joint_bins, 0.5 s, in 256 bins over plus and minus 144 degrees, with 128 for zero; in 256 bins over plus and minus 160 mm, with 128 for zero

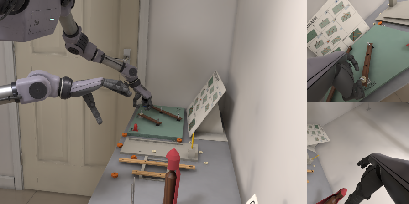R joints -35 30 140 -161 20 168, 351 -148 346, 70 8 -71, 60 48 64, 96, tips 15 -12 123, 26 105 124, 5 106 125, -16 106 122, -40 102 103. L joints -10 48 66 67 -35 -30, 340 641 63, -10 6 -99, -100 1 10, 15, tips 15 -25 108, 23 -67 109, 5 -43 74, -11 -40 66, -27 -38 59. Torso joints 579. Base. Camera 561 -1111 690, -9 95 -31, 99 11 6

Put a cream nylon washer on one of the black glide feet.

128 128 128 128 128 127 255 128 128 128 128 128 128 128 128 128 128 128 128 128 128 128 125 120 145 108 124 142 40 128 128 128 128 128 128 128 128 128 128 128 128 128 128 128 128 128 128 128
